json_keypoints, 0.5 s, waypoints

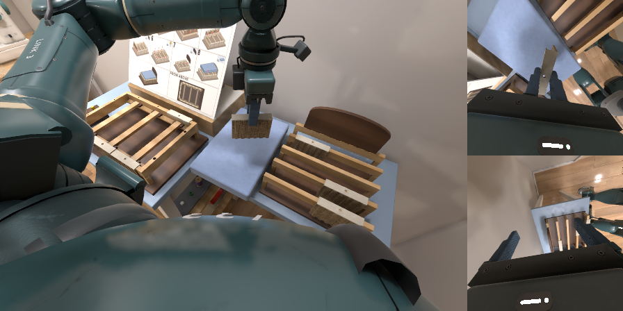R 548 -258 350, 0 0 -100, -100 0 0, 110. L 402 177 189, 0 0 -100, -83 -56 -1, 20. Base. Head 31 52. Camera 94 39 465, 53 32 -78, 52 -85 0
{"right": {"points": [548.2, -257.4, 469.7, 613.3, -257.7, 349.8, 483.3, -258.1, 349.7]}, "left": {"points": [401.1, 176.5, 308.8, 385.2, 165.8, 188.7, 417.9, 188.0, 188.9]}, "base": [0.0, 0.0, 0.000], "head": [0.547, 0.900]}

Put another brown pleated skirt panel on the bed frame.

{"right": {"points": [548.0, -257.2, 470.1, 613.2, -257.6, 350.2, 483.2, -258.0, 350.0]}, "left": {"points": [406.8, 284.7, 308.0, 402.9, 275.1, 188.0, 409.0, 294.2, 188.0]}, "base": [0.2, -0.4, 0.000], "head": [0.545, 0.896]}
